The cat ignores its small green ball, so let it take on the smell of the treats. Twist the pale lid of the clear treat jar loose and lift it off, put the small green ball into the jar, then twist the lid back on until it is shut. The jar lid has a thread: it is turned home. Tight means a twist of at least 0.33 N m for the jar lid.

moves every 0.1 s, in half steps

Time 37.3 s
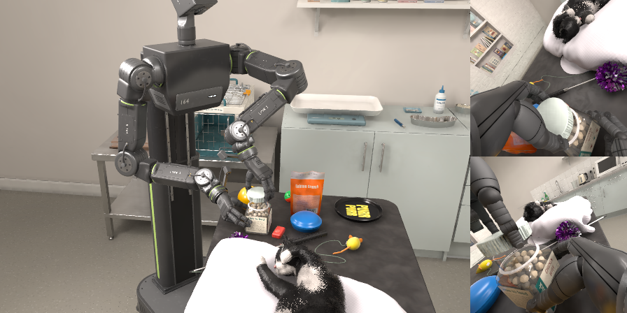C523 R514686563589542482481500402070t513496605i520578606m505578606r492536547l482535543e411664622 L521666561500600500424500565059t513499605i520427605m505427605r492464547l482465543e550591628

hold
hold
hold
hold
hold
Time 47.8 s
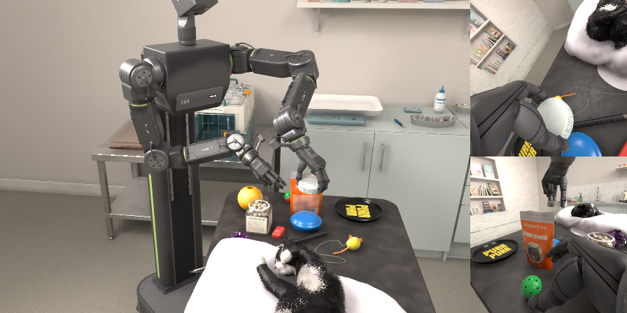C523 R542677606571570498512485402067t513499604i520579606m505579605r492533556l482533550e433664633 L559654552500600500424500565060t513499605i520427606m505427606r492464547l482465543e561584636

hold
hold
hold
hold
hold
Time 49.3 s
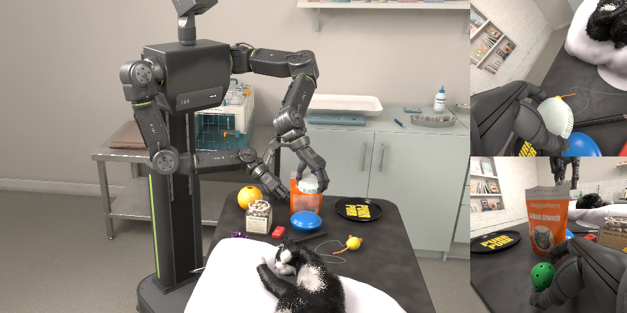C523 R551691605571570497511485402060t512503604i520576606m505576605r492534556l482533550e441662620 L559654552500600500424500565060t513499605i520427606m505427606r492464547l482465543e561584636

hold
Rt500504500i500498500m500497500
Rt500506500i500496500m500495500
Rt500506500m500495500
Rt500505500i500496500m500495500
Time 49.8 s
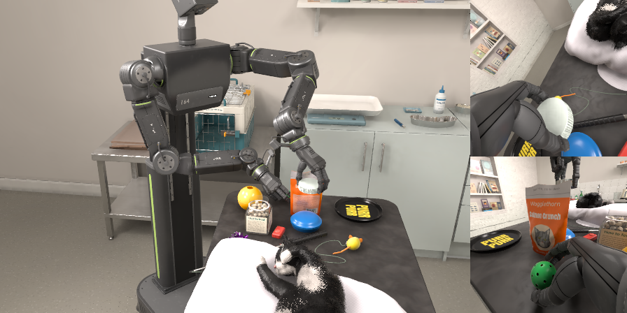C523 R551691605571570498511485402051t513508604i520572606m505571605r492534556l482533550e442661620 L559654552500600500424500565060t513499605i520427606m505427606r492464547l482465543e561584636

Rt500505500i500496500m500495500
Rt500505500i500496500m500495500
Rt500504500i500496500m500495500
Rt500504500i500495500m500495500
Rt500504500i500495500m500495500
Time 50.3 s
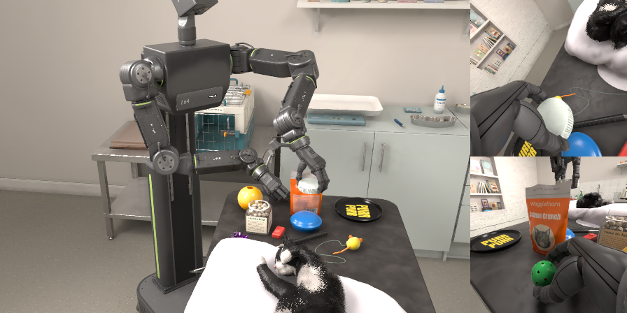C523 R551691605571570498512485402039t513513604i520566606m505565605r492534556l482533550e442661620 L559654552500600500424500565060t513499605i520427606m505427606r492464547l482465543e561584636

Rt500499500i500495500m500501500
Rt500503500i500498500m500499500
Rt501511499i500496499m500495499r500500498l501500498
Rt501518497i499493499m500492498
Rt501513498i499494499m500494498r500500497
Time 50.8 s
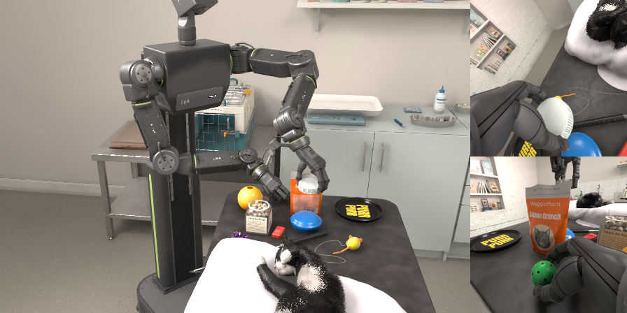C523 R551691605571570498512485402037t513515605i520564606m505564605r492534554l482533549e442661620 L559654552500600500424500565060t513499605i520427606m505427606r492464547l482465543e561584636

Rt501513498i499493499m500493498l501500498
Rr500500498
Rt501514497i499492498r500500498l500500498
hold
Rt501515497i499492499m500492498r500500498l500500498
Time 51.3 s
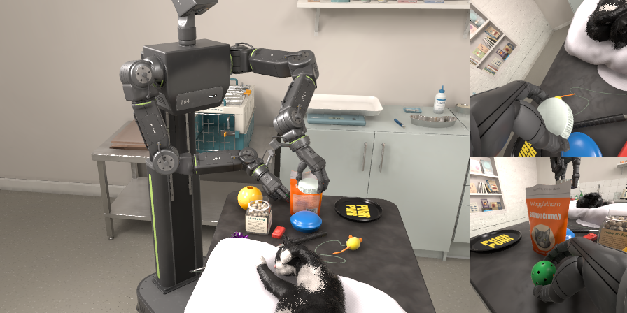C523 R551691605571570498512485402037t513514604i520564605m505563605r492534551l482533546e442661620 L559654552500600500424500565060t513499605i520427606m505427606r492464547l482465543e561584636

Rr500500498
R498496501t501516497r500500498l500500498
R494490502r500500498
R490480501t501517497l500501499e494500485
R480466502i499491499r499501499l500501499e486502481 Li500507500m499510498
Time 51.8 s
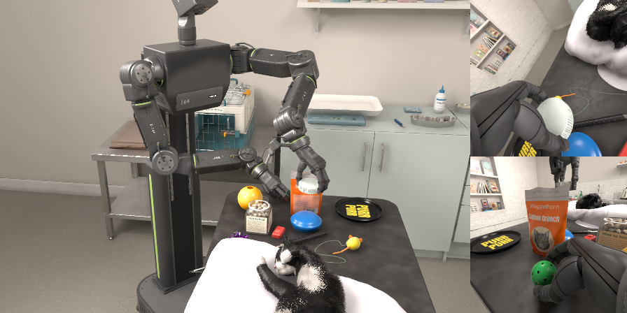C523 R550689605571570498511485402037t513515604i520564605m505563605r492534548l482534544e441662619 L559654552500600500424500565060t513499605i520427606m505427606r492464547l482465543e561584636

R471450500m500492498
R462436496498500501500t501518496i499490498m500491498r500501499l500501499
R453426488t501519496r500501499
R444422472498500499500e457504471
R439422451r500501499e453500457
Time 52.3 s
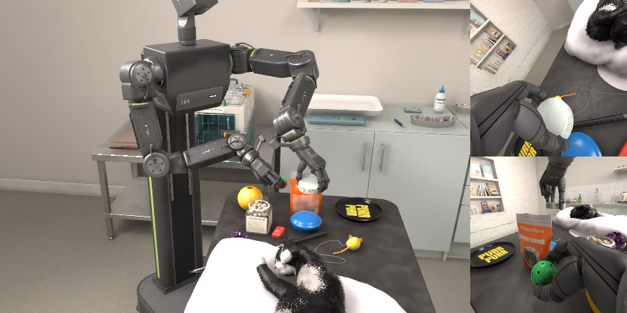C523 R540674601571570497512484402036t512515604i520563605m506563605r492535547l482535543e434663615 L559654552500600500424500565060t513499605i520427606m504427606r492464547l482465543e561584636

R438428432e451494445
R440434417e452490439
R445444407499498498500e453484434
R449452400e454480432
R451462397e454474432
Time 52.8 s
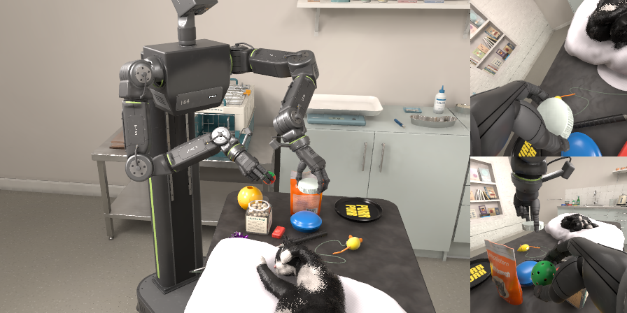C523 R529662582572570498513484402036t512515604i520563605m506563605r492536547l482535543e423660602 L558654552500600500424500565060t513499605i520427606m504427606r492464547l482465543e561584636

R453470397500502500500e455472434
R457480406
R462488417501502502500
R471494442
R481498462
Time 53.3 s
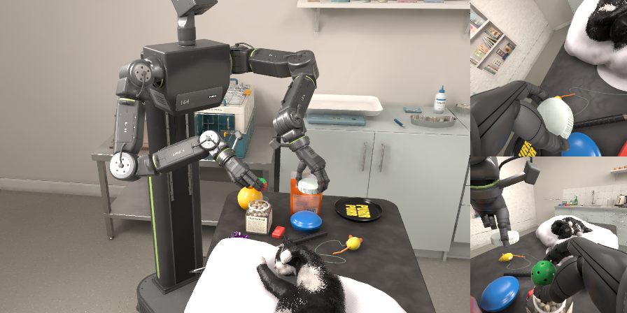C523 R521659564571570498512485402036t512515604i520563605m506563605r492536547l482535543e414655591 L558654552500600500424500565060t513499605i520427606m504427606r492464547l482465543e561584636

R491498482
R496498493
hold
Rt503519496
hold
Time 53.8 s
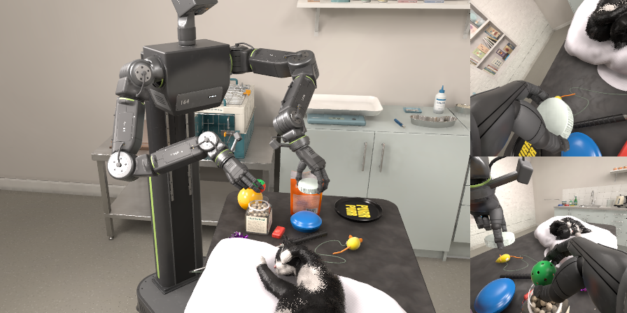C523 R520659562571570498512485402036t513514604i520563605m506563605r492536547l482535543e413654590 L558654552500600500424500565060t513499605i520427606m504427606r492464547l482465543e561584636

hold
hold
R499500504
R501500504
hold
hold
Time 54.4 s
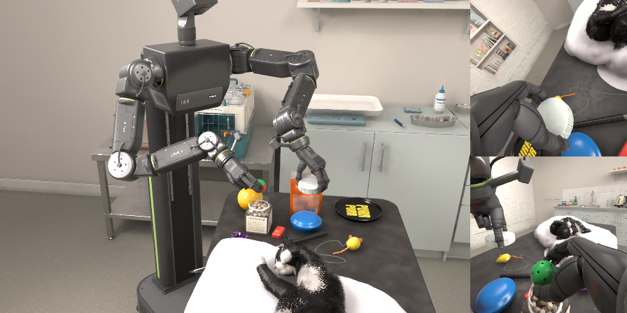C523 R520659562571570497512485402036t514514604i520563605m506563605r492536547l482535543e413654590 L558654552500600500424500565060t513499605i520427606m504427606r492464547l482465543e561584636

hold
R499506502
R499514502 Li498508500m501510499
R498526501
R500532500
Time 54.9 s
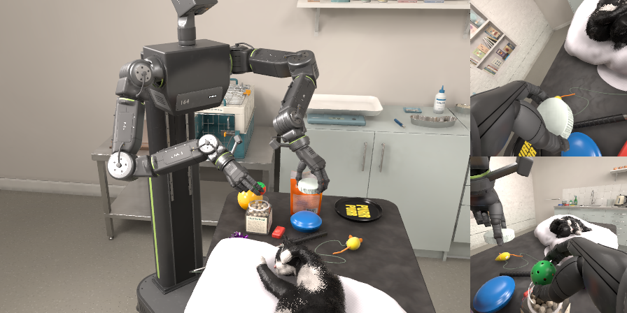C523 R520662562571570498512485402036t514514604i520563605m506563605r492536547l482535543e413655591 L558654552500600500424500565060t513499605i520427606m505427606r492464547l482465543e561584636

R500532500502500499500t500519496
R500524500t500515497i499493499m500493498
R498514501t500505500i500498500m500498500
R499506502t501499500i500501500m500501500
Rt501499500i500501500m500501500
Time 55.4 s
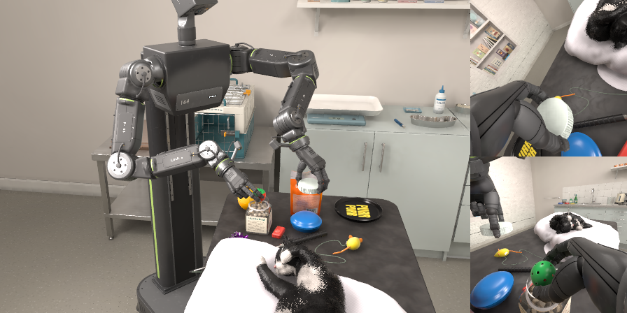C523 R520666562571570498512485402039t513513605i520565606m506564606r492536547l482535543e412655592 L558654552500600500424500565060t513499605i520427606m505427606r492464547l482465543e561584636

Rt501499500i500502500m500502500
Rt500498500i500502500m500502500
Rt500495500i500505500m500506500r500499501l500500501
Rt499491500i500509500m500510500r500498503l501498502
Rt499493500r500499505l500498504
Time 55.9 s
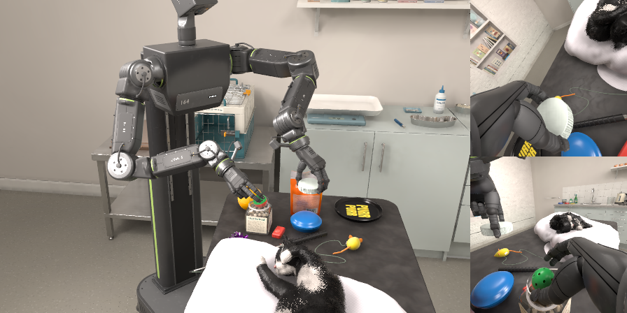C523 R520666562571570498512486402054t513506605i520572606m506572606r492534549l482534544e412656592 L558654552500600500424500565060t513499605i520427606m505427606r492464547l482465543e561584636

Rl500499503
Rr500500502l500500502
Rr500500503l500500501 Lt499482500
Rl500500501
Rr500500503l500500501
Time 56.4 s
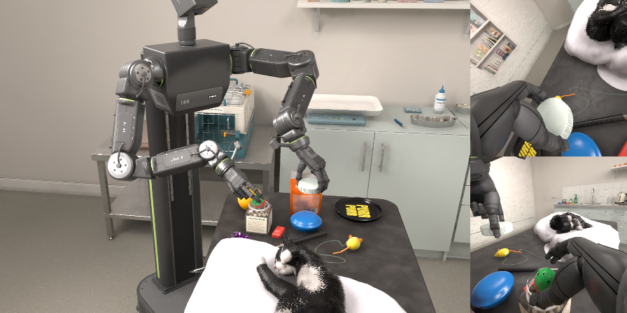C523 R520666562571570498512486402059t512503605i520575606m506575606r492534554l482533547e412656592 L558654552500600500424500565060t512499605i520427606m505427606r492464547l482465543e561584636

Rl500500501
Rl500500501
Rl501500502
hold
hold
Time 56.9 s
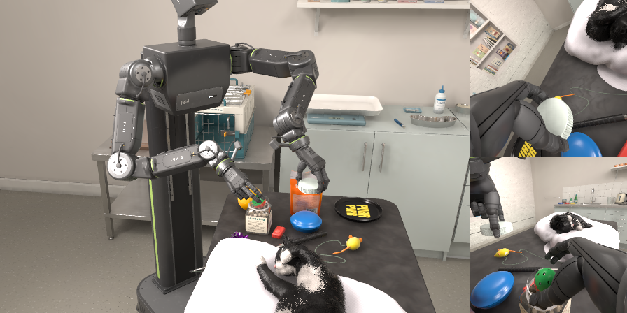C523 R520666562571570498512486402059t512503605i520575606m506575606r492534555l482533550e412656592 L558654552500600500424500565060t512499605i520427606m505427606r492464547l482465543e561584636

hold
hold
hold
hold
R496490501 L491498505
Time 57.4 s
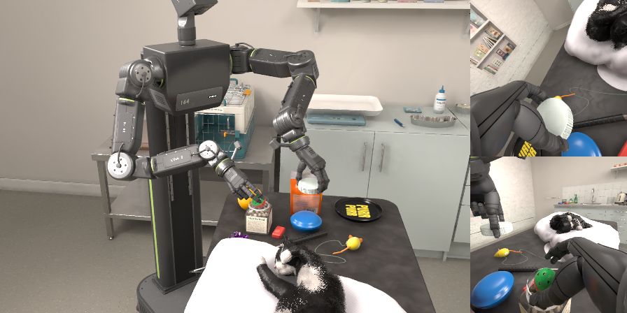C523 R520666562571570498512486402059t512503605i520575606m506575606r492534555l482533550e412656592 L558654552500600500424500565060t512499605i520427606m505427606r492464547l482465543e561584636

R492482502t500497500i499504500m500504500e497492488 L479498508
R478484504503506495500t500491500i499509500m500509500e485498498 L458498514
R463496508509514487500t500487499i500513499m500514500e469506521 L437498520
R444528514513526473500e449520562 L414500526
R434558518516534462500i500505499 L397498533
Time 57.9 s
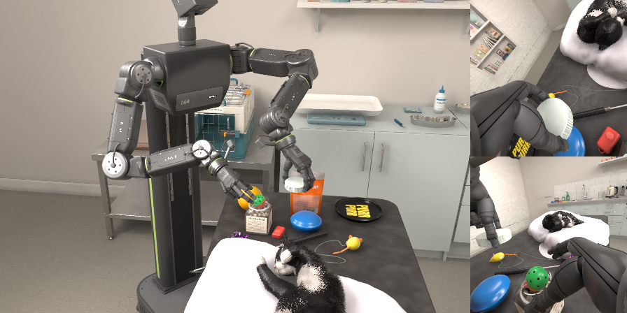C523 R513666563577563495501491400081t512491604i520588605m506589606r492534555l482533550e407656595 L546654555500600500424500565060t512499605i520427606m505427606r492464547l482465543e560583635

R434574518513534457500 L389500535
R445572517510530460500t500499500 L389504533e470498475
R461558515506522469500 L402510529t501482500e462494469
R477540513505514480500 L417516523e458488468
R490522507503508489500 L443516518e466488476
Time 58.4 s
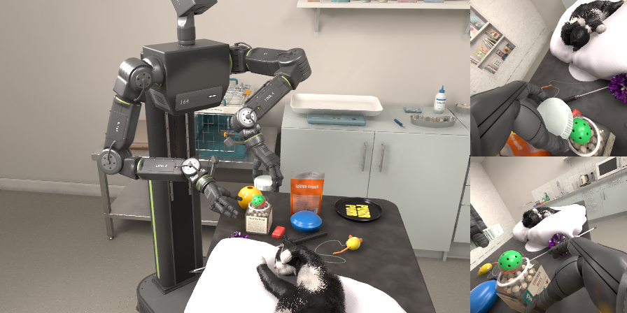C523 R504679565589543484482500402081t512489603i520589604m506590606r492534555l482533550e398660617 L525656561500600499424501565060t513499605i520427606m505427606r492464547l482465543e553581630

L462516513e477498484
Le487498491
hold
hold
hold
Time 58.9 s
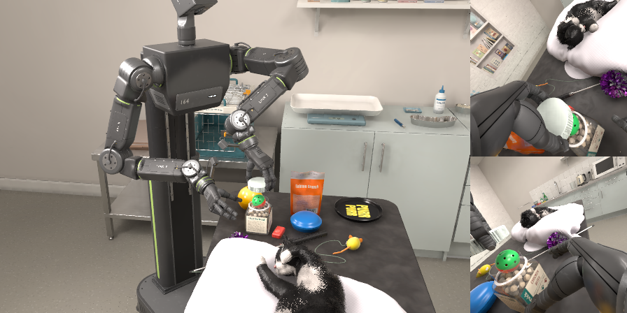C523 R504679565589542483481501402081t512490603i520589604m506590606r492534555l482533550e398661619 L521658562500600500424500565060t513499605i520427606m505427606r492464547l482465543e550580627

R499498502
hold
hold
L501498504
hold
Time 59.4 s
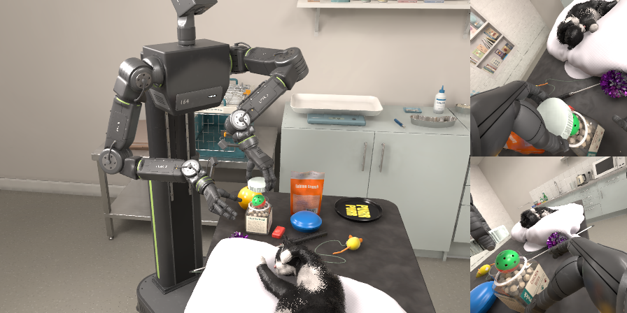C523 R504679565589542483481501402081t512490603i520589604m506590606r492534555l482533550e398661619 L521658562500600500424500565060t513499605i520427606m505427606r492464547l482465543e550580628

hold
hold
hold
hold
hold
